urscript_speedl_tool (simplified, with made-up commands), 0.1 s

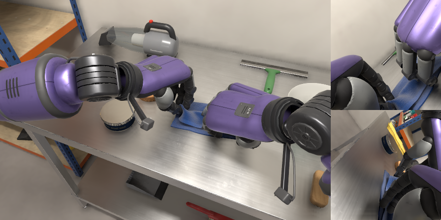R 166 591 447, 20 90 40, -83 -6 55, 41, tips 26 48 218, 37 116 220, 7 116 219, -22 116 213, -48 120 191. L 22 567 550, 20 96 21, -67 29 -68, 0, tips 26 -73 217, 37 -99 220, 7 -97 219, -21 -94 213, -48 -98 191. Camera 620, -3 73 69, 100 4 0

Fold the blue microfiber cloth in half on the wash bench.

right: speedl(in_tool([0.000, 0.000, 0.000, 0.00, 0.00, 0.00]), a=5)
right: rq_move(190)
right: set_thumb([0.000, 0.000, 0.000])
right: set_index([0.000, 0.000, 0.000])
right: set_middle([0.000, 0.000, 0.000])
right: set_ring([0.000, 0.000, 0.000])
right: set_little([0.000, 0.000, 0.000])
left: speedl(in_tool([-0.004, -0.005, 0.000, -0.34, -0.02, 0.01]), a=5)
left: rq_move(255)
left: set_thumb([0.000, 0.000, 0.000])
left: set_index([0.000, 0.000, 0.000])
left: set_middle([0.000, 0.000, 0.000])
left: set_ring([0.000, 0.000, 0.000])
left: set_little([0.000, 0.000, 0.000])
